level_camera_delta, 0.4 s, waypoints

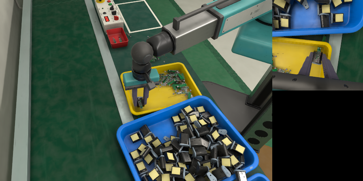R 22 713 521, 0 100 0, -97 0 -23, 31. Camera 1509, 1 77 63, 100 -1 0

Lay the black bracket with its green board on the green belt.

R494468500501499500488
